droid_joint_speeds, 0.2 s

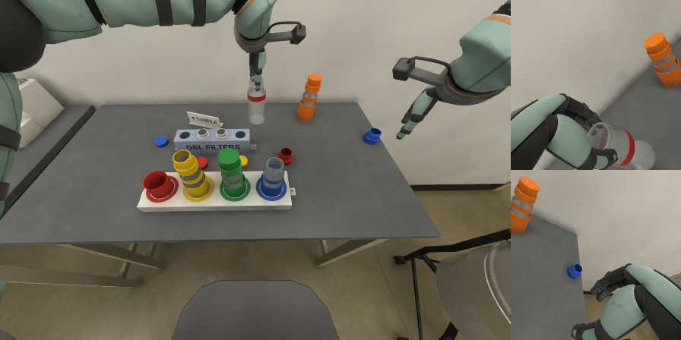R joints 143 92 -114 129 -132 106 -114, 451 -310 209, 0 0 -100, 76 -64 0, 44, tips 13 11 104, 18 67 105, 4 67 105. L joints 127 35 -96 75 -117 83 -131, 619 -5 217, 0 0 -100, -100 -6 0, 31, tips 13 -17 104, 18 -60 105, 3 -60 105. Torso joints 191. Base. Head 0 43. Camera 174 -2 440, 59 0 -81, 0 -100 0

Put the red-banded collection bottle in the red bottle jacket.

[0.00, 0.01, 0.00, 0.00, 0.00, 0.00, -0.01, 0.46, 0.000, 0.000, 0.000, 0.000, 0.000, 0.000, 0.000, 0.000, 0.000, 0.24, 0.52, -0.29, 0.77, -0.21, 0.47, 0.79, 0.80, 0.000, 0.000, 0.000, 0.000, 0.000, 0.000, 0.000, 0.000, 0.000, 0.000, 0.000, 0.000, 0.00, 0.00, 0.00]
